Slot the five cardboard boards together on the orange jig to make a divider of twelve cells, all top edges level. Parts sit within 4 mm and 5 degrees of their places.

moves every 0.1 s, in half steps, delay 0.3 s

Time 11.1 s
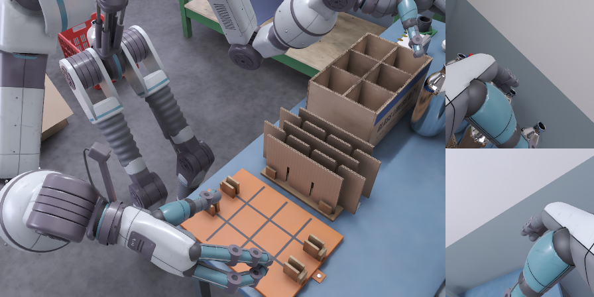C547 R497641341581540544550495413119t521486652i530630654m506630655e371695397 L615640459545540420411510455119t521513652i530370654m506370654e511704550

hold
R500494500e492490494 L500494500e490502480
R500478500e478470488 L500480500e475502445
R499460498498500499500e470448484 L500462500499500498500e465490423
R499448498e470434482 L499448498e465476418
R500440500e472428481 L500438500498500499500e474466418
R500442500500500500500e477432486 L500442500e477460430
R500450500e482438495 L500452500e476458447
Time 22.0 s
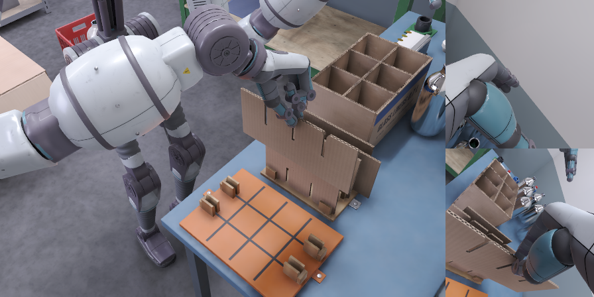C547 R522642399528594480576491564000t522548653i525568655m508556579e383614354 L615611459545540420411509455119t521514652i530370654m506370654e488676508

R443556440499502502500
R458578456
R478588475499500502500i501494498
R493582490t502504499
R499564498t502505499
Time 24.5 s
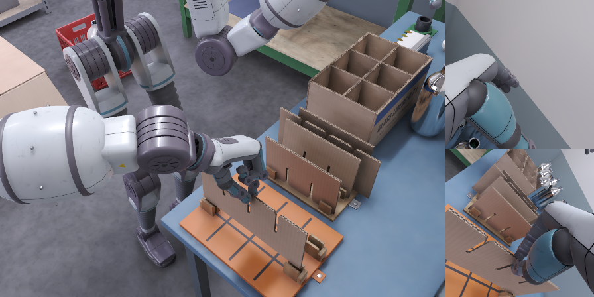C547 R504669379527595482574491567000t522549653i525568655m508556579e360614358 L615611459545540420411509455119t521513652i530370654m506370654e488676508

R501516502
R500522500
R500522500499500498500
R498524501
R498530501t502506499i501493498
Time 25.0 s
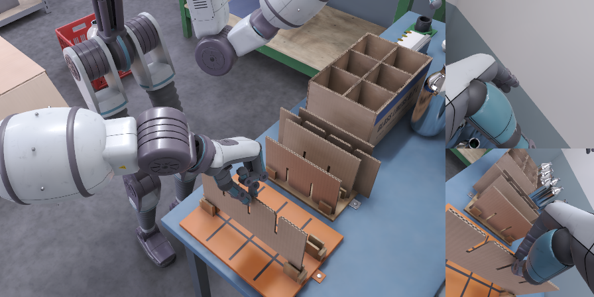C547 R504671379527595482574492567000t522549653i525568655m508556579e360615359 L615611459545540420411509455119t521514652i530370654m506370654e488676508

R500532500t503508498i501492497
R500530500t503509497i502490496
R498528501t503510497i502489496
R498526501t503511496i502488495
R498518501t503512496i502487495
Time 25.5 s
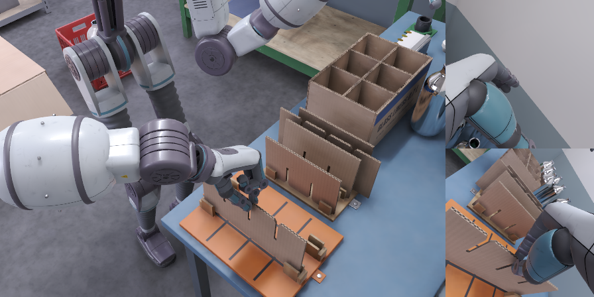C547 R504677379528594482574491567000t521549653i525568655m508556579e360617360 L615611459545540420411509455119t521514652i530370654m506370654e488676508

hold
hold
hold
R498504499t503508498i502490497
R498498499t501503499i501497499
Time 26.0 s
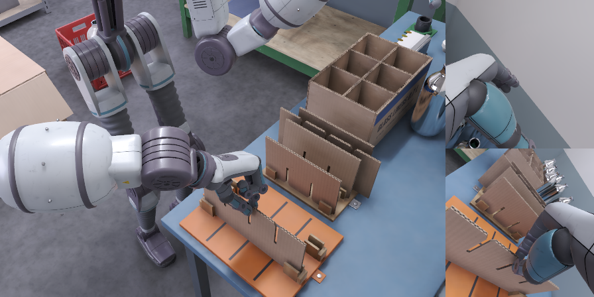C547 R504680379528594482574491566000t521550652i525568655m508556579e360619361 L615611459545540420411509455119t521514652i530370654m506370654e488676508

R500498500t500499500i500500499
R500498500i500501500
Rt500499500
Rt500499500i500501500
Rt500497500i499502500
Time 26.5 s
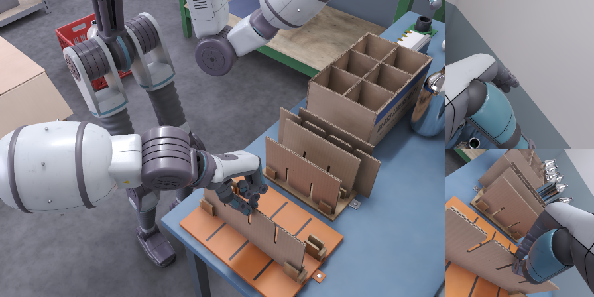C547 R504680379528594482574491566000t521549652i525570655m508556579e360619361 L615611459545540420411509455119t521513652i530370654m506370654e488676508

Rt500494500i499506499m500499503
Rt500493501i499506500m500499504
Rm500499509
R500490500t501496501m500500505
R500474500t501500500m500500509
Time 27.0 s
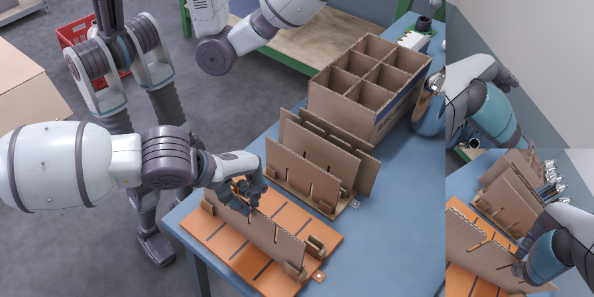C547 R504679379528594482574491567000t521546652i524573655m508556580e360618361 L615611459545540420411509455119t521513652i530370654m506370654e489676508

R506456505t500501500e505480488
R513444515t500505499i500497499m500500504
R533454534t500501500i500499500m500500502
R555480559t500502500i500499500
R570500573t501506499i501495499m500500498
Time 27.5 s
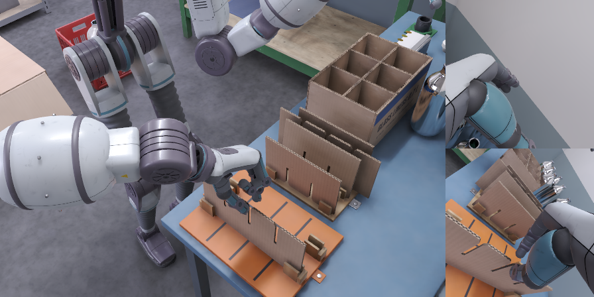C547 R504674379528594482574491566005t522541653i524577655m509555591e360616360 L615611459545540420411509455119t521513652i530370654m506370654e488676508

R573504577t500499500i500500501m500499500
R570504575499500498500i500500501m500500501
R568504576m500500501
R568504576501502498500
R570504575t500499500
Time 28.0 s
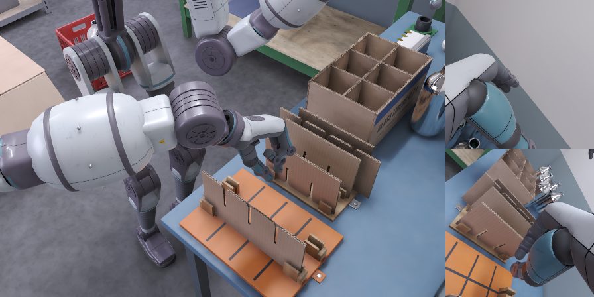C547 R518669394528594482574491567000t522546653i524573654m509554592e376623360 L615611459545540420411509455119t521513652i530370654m506370654e488676508

R570506575499500498500
R570506575
R564504569499500498500
R555502561
R541502546
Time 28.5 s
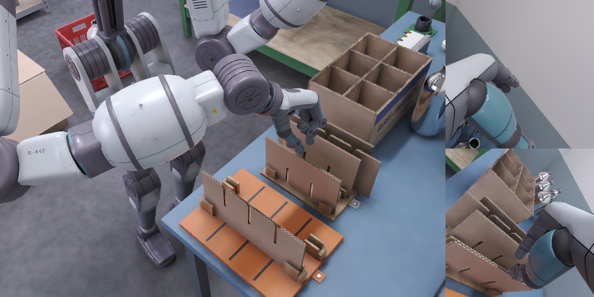C547 R537670414528594482575490566003t521542653i524575655m509554593e399634367 L615611459545540420411509455119t521514652i530370654m506370654e488676508

R528502531
R515502514
hold
hold
R500500500
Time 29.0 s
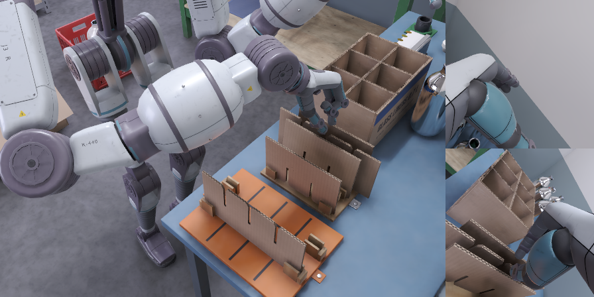C547 R550671428529594481575490566003t521542653i524575655m509554593e415639374 L615611459545540420411509455119t521514652i530370654m506370654e488676508

R501510504
R504522505
R504528505
R503526503
R500526500
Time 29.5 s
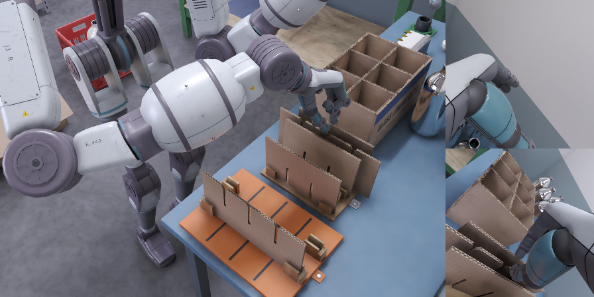C547 R551672429529594482575490566003t521542653i524575655m509554593e416640375 L615611459545540420411509455119t521514652i530370654m506370654e488676508

R497526497t500501500i500497499
R497522497t500504500i501494500
R497520497
Rt500504500i501495500
R498506499t500504500i501494499
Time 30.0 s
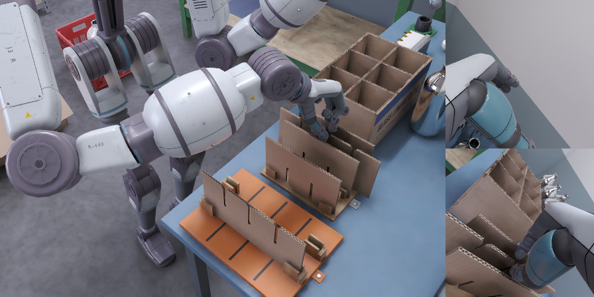C547 R551679429529594482575490566002t521542653i524574655m509554593e414643377 L615611459545540420411509455119t521513652i530370654m506370654e488676508

Rt500504500i500496500
Rt500502499i500497499
Rt501506498i501493497m500500497
Rt501510496i502487495m500499496
R500498500t502514495i502490495m500500496
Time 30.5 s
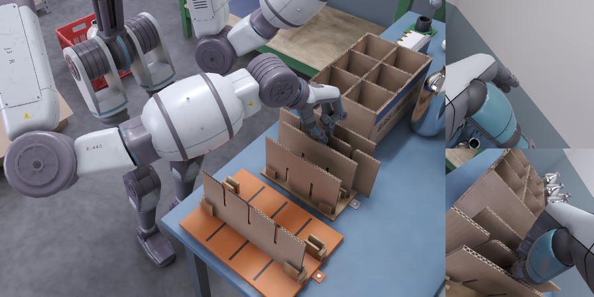C547 R551681429529594482574490566000t521546653i525568656m509554593e413643377 L615611459545540420411509455119t521514652i530370654m506370654e488676508

R500486500t502515495m500500496
R500470500m500500496
R500452500i502488495m500500496
R501444502t501511496m500500496e511478482
R502450499m500500496e512478484
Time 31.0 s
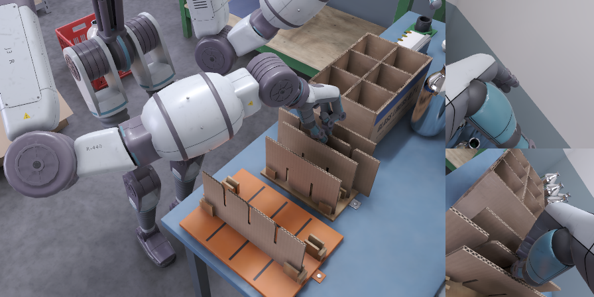C547 R551680429529594482575490566000t522547653i525566655m509554588e413643377 L615611459545540420411509455119t521513652i530370654m506370654e488676508

R502464499m500500496e507486489
R500482500e503494495
Rt502510497m500501497e501498498
hold
hold
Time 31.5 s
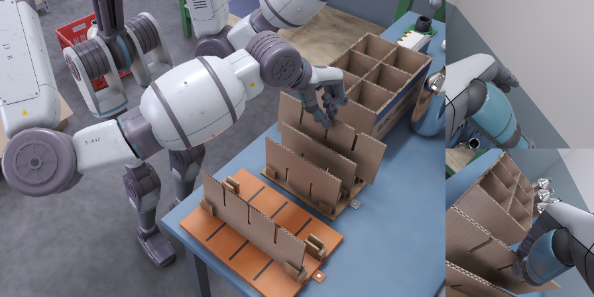C547 R551668429529594482575490566000t521548652i525567655m509554582e416639374 L615611459545540420411509455119t521514652i530370654m506370654e488676508

R500484500
R500464500
R502438499
R500422500
R493410492
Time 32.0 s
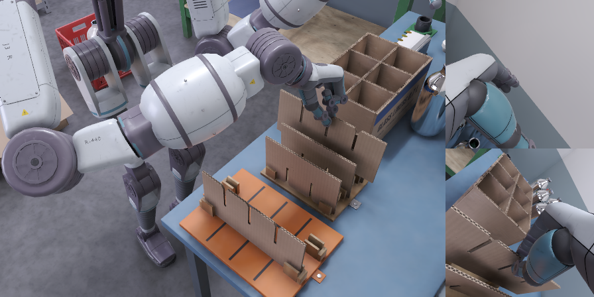C547 R551667429529594482575490566000t521548652i525567655m509555579e416638373 L615611459545540420411509455119t521513652i530370654m506370654e488676508

R482412480
R460440457502502499500
R440472437
R427494423
R426498420499500498500
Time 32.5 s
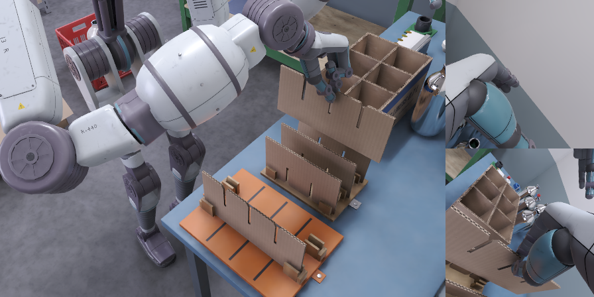C547 R549646427529594481574490566000t521548652i525567655m509555579e420630368 L615611459545540420411509455119t521513652i530370654m506370654e488676508

R427502423499502498500
R430506425
R433520428
R436536431502502499500
R449564446
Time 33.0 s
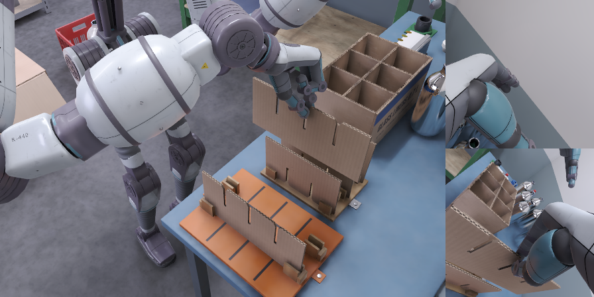C547 R531643408531593481575488565000t521548652i525567655m509555579e396624360 L615611459545540420411509455119t521514652i530370654m506370654e488676508

R464582463500500500500
R482588480
R494580493
R500562500
R501540502
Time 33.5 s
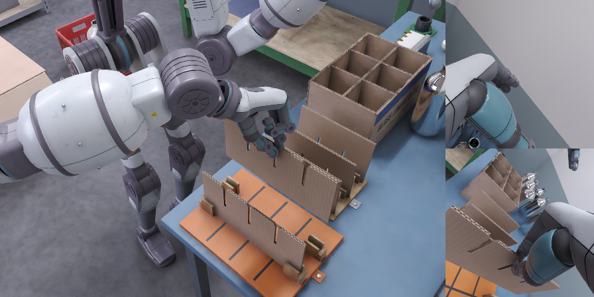C547 R517655393531593482576487564000t521548652i525567655m509555579e373622360 L615611459545540420411509455119t521514652i530370654m506370654e488676508

R500518500
hold
hold
R500500500
R500502500
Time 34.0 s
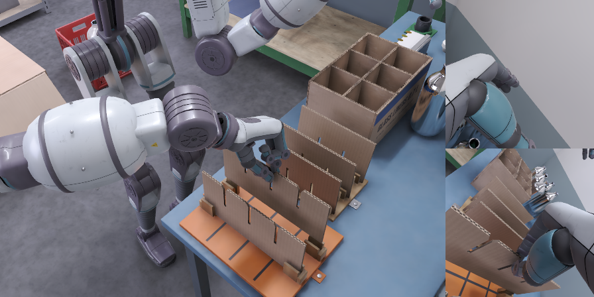C547 R516669392531593482576487564000t521548652i525567655m509555579e371626363 L615611459545540420411509455119t521513652i530370654m506370654e488676508

R499510498
R499518498498502501500e498500501
R499522498
R500522500
R501526502
R498530501
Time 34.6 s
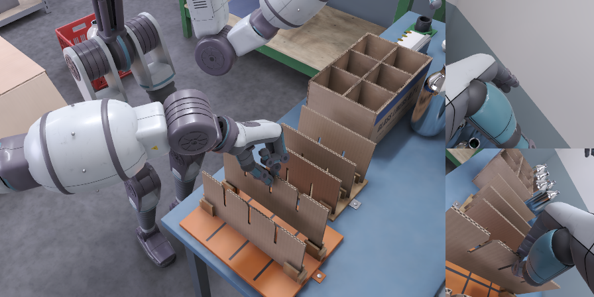C547 R516672391531593481576488564000t521548652i525567655m509555579e370626363 L615611459545540420411509455119t521514652i530370654m506370654e488676508

R498534499
R499534498
R501532498
R501530496
R501522496
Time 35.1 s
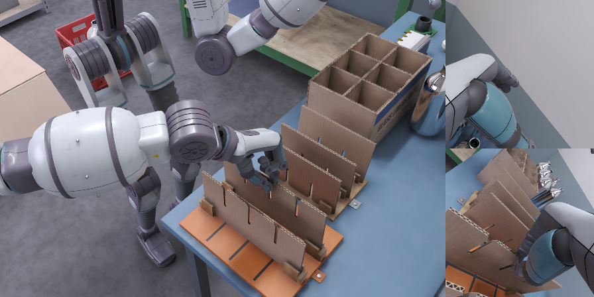C547 R515678392531593481576488564000t521548652i525567655m509555579e370628365 L615611459545540420411509455119t521514652i530370654m506370654e488676508

hold
hold
R499504498t502508498i502490497
R499498498t501503499i501496499
Rt500499500i500500499
Ri500501500
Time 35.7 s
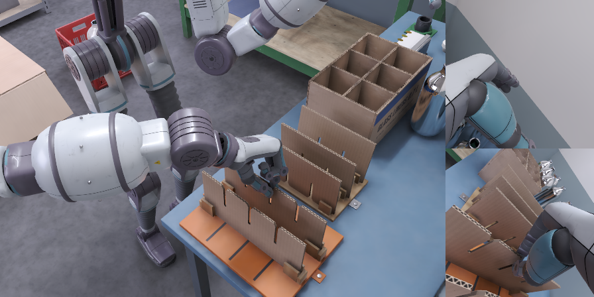C547 R516682392531593481576488564000t521548652i525567655m509555579e370630366 L615611459545540420411509455119t521514652i530370654m506370654e488676508

Rt500499500
Ri500501500
Rt500497500i499502500
R500500500t500494500i498508499m500499503
Rt500494500i498509499m500500505
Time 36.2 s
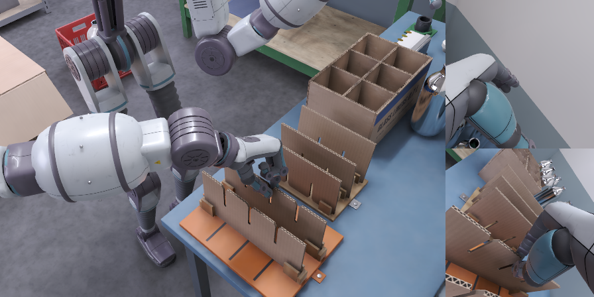C547 R516682391531593481576488564000t521546652i525569655m509555579e370629366 L615611459545540420411509455119t521514652i530370654m506370654e488676508

R498498501t500496501i499506500m500497507
R498484501m500500508
R500466500t501499501
R508448506i500499500m500501505
R518436518
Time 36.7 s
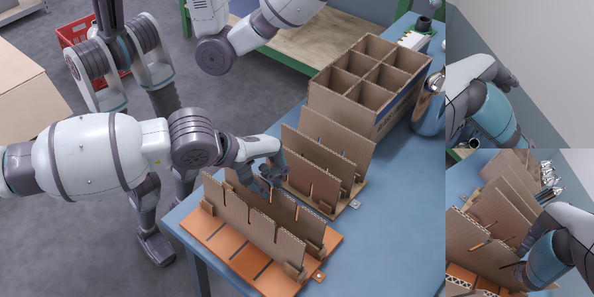C547 R516681391531593481576488564005t521540652i524577654m509554584e370629365 L615611459545540420411509455119t521514652i530370654m506370654e488676508

R540454543501500502500m500500503
R561486565501502504500
R570508575
R566508568501502502500m500500501
R551506552
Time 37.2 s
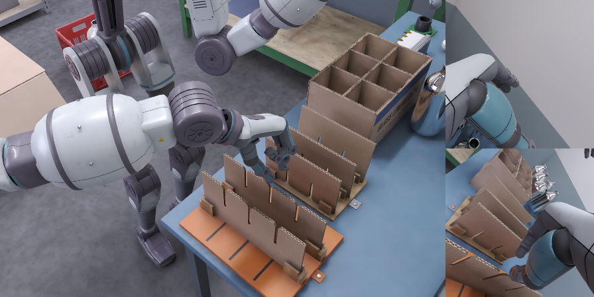C547 R519669395531593481576488564006t521539653i523577655m509554591e375628364 L615611459545540420411509455119t521514652i530370654m506370654e488676508

R532506537
R516504518502500499500
hold
hold
hold
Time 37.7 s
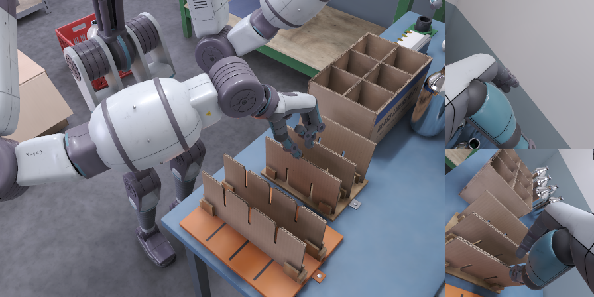C547 R534671411528594481577490562006t521539653i524577655m509554593e394637369 L615611459545540420411509455119t521514652i530370654m506370654e488676508

R497514497
R494528493
R494534493
R496530495
R498528499
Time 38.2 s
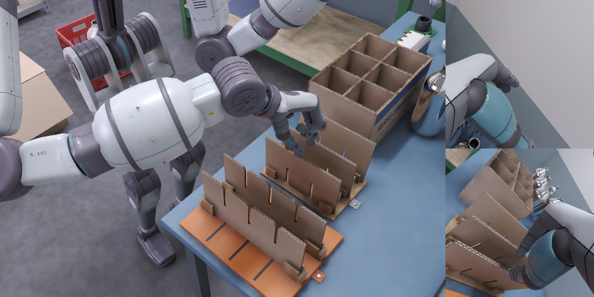C547 R535672412528594482577489562006t521539653i523577655m509554593e394638370 L615611459545540420411509455119t521513652i530370654m506370654e488676508

R500530500t500502500i500499500
R501530502t500506500i501496500
R501526502
R498514501t500506500i501496500
Rt500505500i500496500
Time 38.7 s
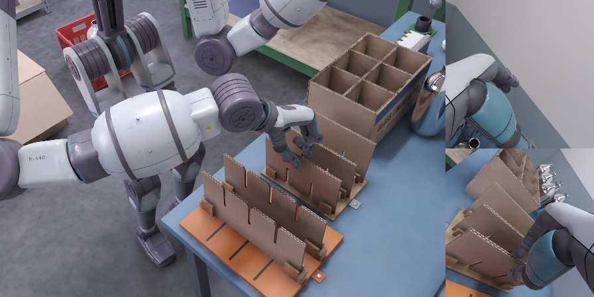C547 R534680411528594482577489562006t521540653i524577655m509554593e392640371 L615611459545540420411509455119t521514652i530370654m506370654e488676508

R500500500t500505500i500496500
Rt500505500i500496500
Rt500502499i500498499
Rt500507497i501493497m500500498
Rt501512495i502488495m500499496
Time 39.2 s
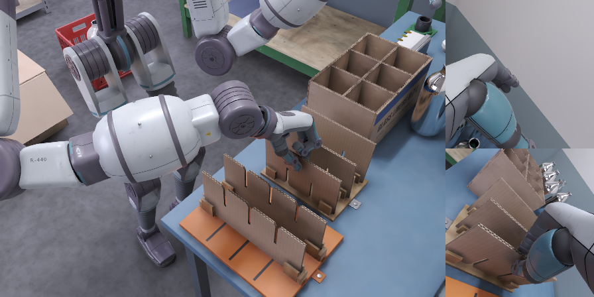C547 R534684411528594482577489562000t522548654i524571655m509554593e391641372 L615611459545540420411509455119t521514652i530370654m506370654e488676508

Rt501514495i502487495
R500498500m500500496
R500484500m500500496
R500468500m500500496
R500452500i502488496m500500496
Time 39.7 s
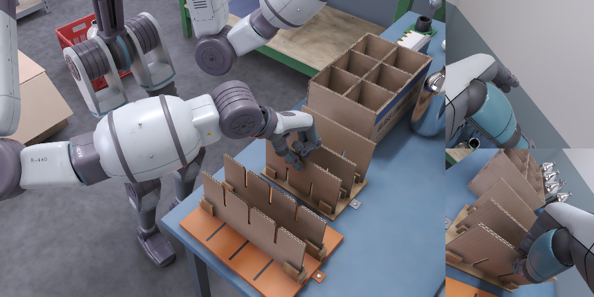C547 R534684411528594482577489562000t521550653i524570654m509553589e391641372 L615611459545540420411509455119t521514652i530370654m506370654e488676508

R500446500
R500452500m500500496
R502464499
R502482499t502512496m500501497
R500494500
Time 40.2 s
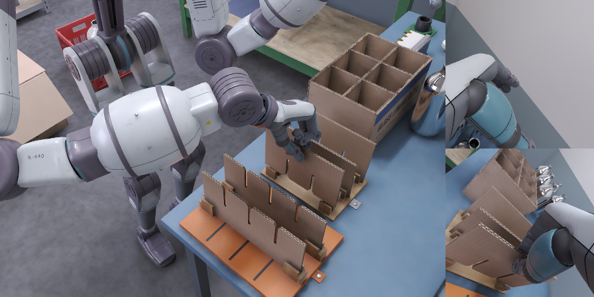C547 R534675411528594482577489562000t521550653i524570654m509554584e393638370 L615611459545540420411509455119t521514652i530370654m506370654e488676508

hold
Rm500501498
R500498500
R500482500
R500462500
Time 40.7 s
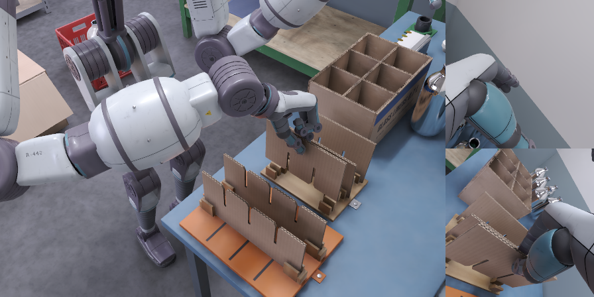C547 R534670411528594482577489562000t521550653i524569654m509555580e394637369 L615611459545540420411509455119t521514652i530370654m506370654e488676508

R500436500
R502420499500502500500
R500414494500506500500
R496424487501512502500
R492452481501522502500
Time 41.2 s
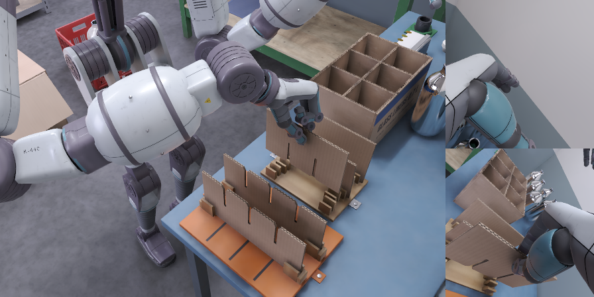C547 R534660411528594482577489562000t521550653i524569654m509556578e395634367 L615611459545540420411509455119t521514652i530370654m506370654e488676508

R494478479500532500500
R493496477500536500500
R495498474498538501500
R494500473498538501500
R492504471498538501500
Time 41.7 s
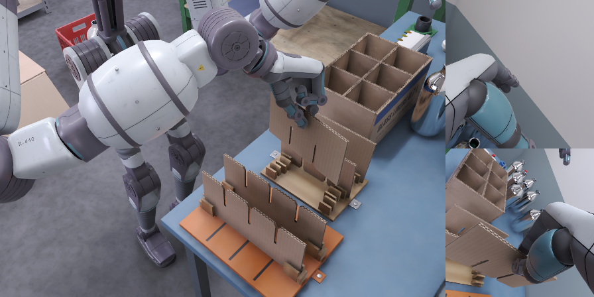C547 R532647406524594477588489546000t521550653i524569654m509556578e397631364 L615611459545540420411509455119t521514652i530370654m506370654e488676508

R492502471498538501500
R492500471498538501500
R493500471498538501500
R493502471498540501500
R494502473498540501500
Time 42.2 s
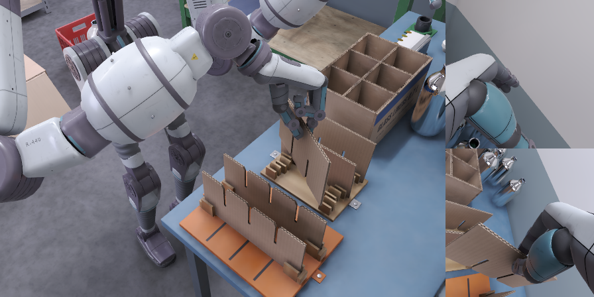C547 R530647397513594470599490510000t521550653i524569654m509556578e398637369 L615611459545540420411509455119t521514652i530370654m506370654e488676508

R492502473498538501500e520512511
R493502471498538501500
R493502469498538501500
R493502471498538501500
R493502471499538502500
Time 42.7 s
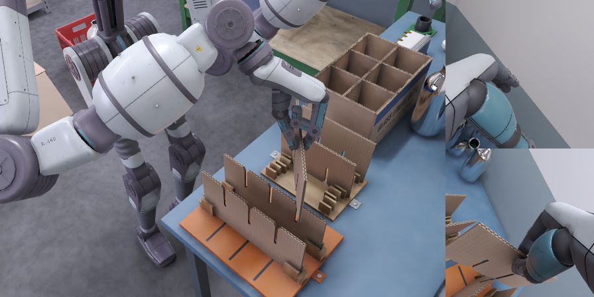C547 R528647390503594467597490478000t521550653i524569654m509556578e402640372 L615611459545540420411509455119t521513652i530370654m506370654e488676508

R493502471499538502500
R493500469499538502500
R493500471498538501500
R493502471498536501500
R495502474499532502500e526498505
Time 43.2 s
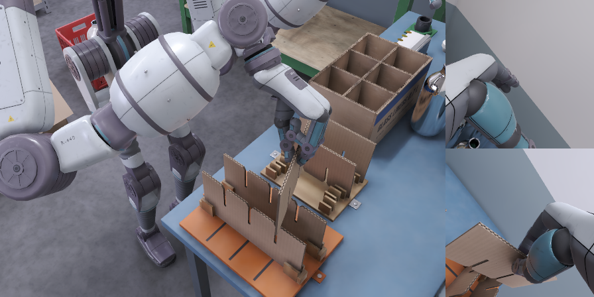C547 R525647382491594468583490446000t521550653i524569654m509556578e409644376 L615611459545540420411509455119t521514652i530370654m506370654e488676508

R496500478499526502500
R497500484498518501500
R498502492498512501500
R499500496
hold
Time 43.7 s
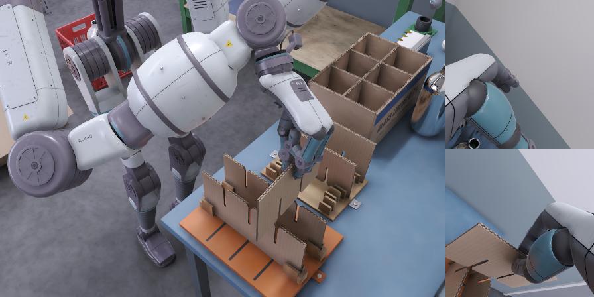C547 R523647375482594472565490424000t521550653i524569654m509556578e415644379 L615611459545540420411509455119t521514652i530370654m506370654e488676508

hold
hold
R499512496
R499524496
R499528496
R499524498
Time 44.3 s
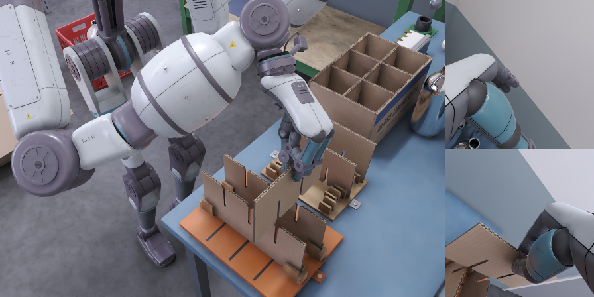C547 R523647374480594472562490422000t521550653i524569654m509556578e417644379 L615611459545540420411509455119t521513652i530370654m506370654e488676508

R500526500
R501532502
R500540500
R500548500t503512496
R499556498e479512506
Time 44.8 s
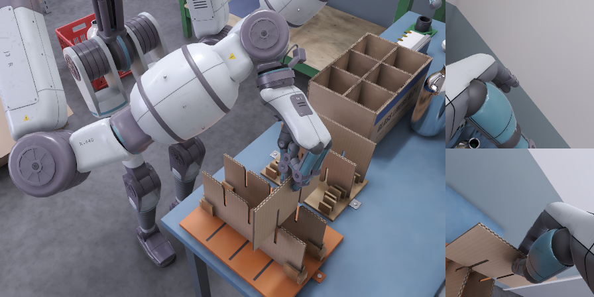C547 R523654374480594472562490422000t521550653i524569654m509556578e414647381 L615611459545540420411509455119t521514652i530370654m506370654e488676508

R498558499
R498558499
R498558501
R500556500
R500558500
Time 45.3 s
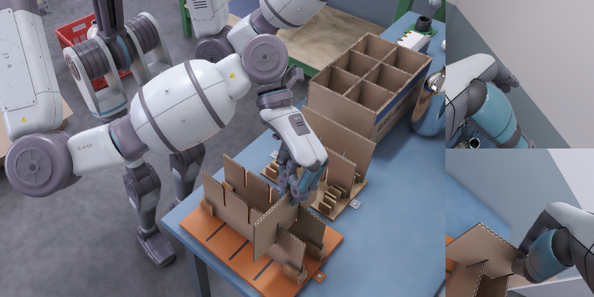C547 R523666374480594472562490422000t522550653i524569654m509556578e410650383 L615611459545540420411509455119t521514652i530370654m506370654e488676508

R499552498e483508507
R498544501
R498538501
R498532501
R498520501
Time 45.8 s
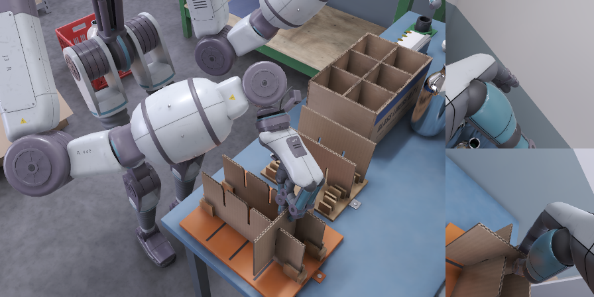C547 R523679374480594472562490422000t521550653i524570654m509556578e406653387 L615611459545540420411509455119t521513652i530370654m506370654e488676508

R498514501500498500500
hold
hold
R500504500t503508498i501490497
R500498500t501503499i500497499
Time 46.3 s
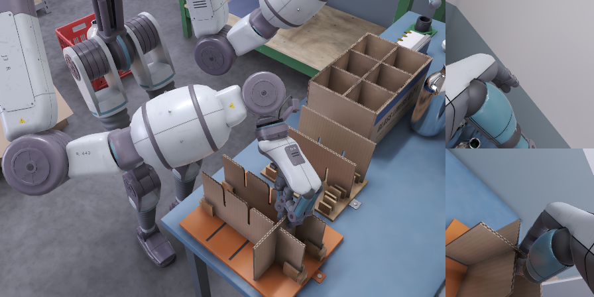C547 R523684374481594472562489422000t521551652i524570655m509556578e405654388 L615611459545540420411509455119t521513652i530370654m506370654e488676508

R499498498t500499500i500500499
R499498498i500501500
Rt500499500
Ri500501500
Rt500497500i500502500
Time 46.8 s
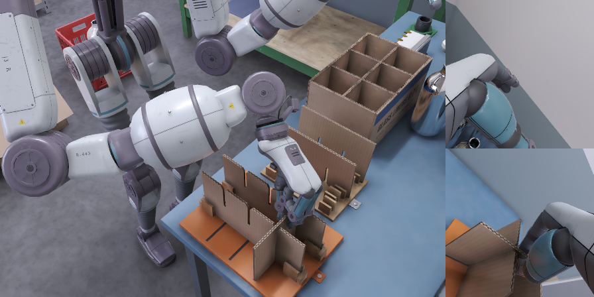C547 R523684374481594472562490422000t520550653i524571655m509556578e405654388 L615611459545540420411509455119t521513652i530370654m506370654e488676508

Rt500492500i499506500m500499503
Rt501492500m500499505
Ri500503500m500497507
R498488501i500499500m500500509
R500470500i500499500m500501506
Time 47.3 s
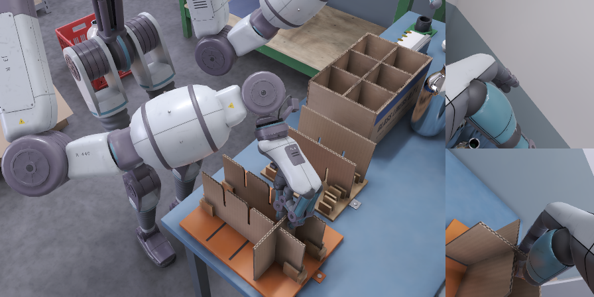C547 R523684373481594472562490422000t520546653i524575655m509555579e405654387 L615611459545540420411509455119t521514652i530370654m506370654e488676508

R503448503t500499501m500500504e517486487
R505430509m500500503e524482482
R505436515500492500500
R509462524500476500500m500501503
R512488532501466502500
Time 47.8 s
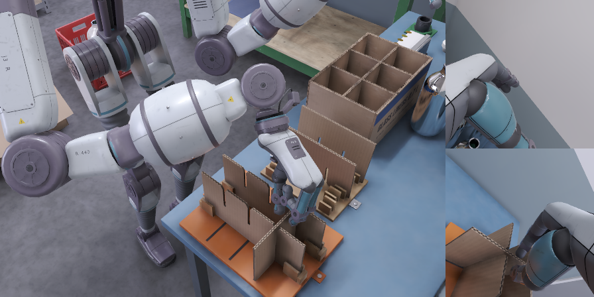C547 R523677374481594472562489422005t521540653i524577655m509554589e406653386 L615611459545540420411509455119t521514652i530370654m506370654e488676508

R513498538500462500500
R516502541500460500500
R516504541500460500500
R516504541502462499500e480486481
R516504541502462499500
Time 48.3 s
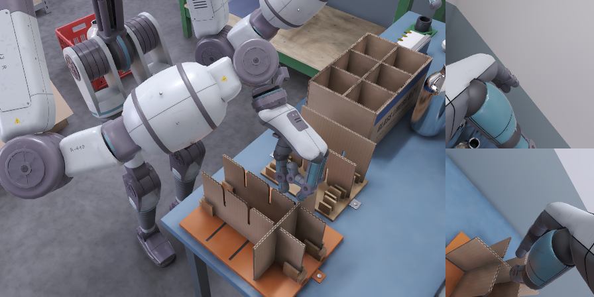C547 R526668381487594468578489438006t521539654i524577655m509554593e406649382 L615611459545540420411509455119t521514652i530370654m506370654e488676508

R516504539502460499500
R516504541502460499500
R516504541502460499500
R516504541502460499500
R516504539502460499500
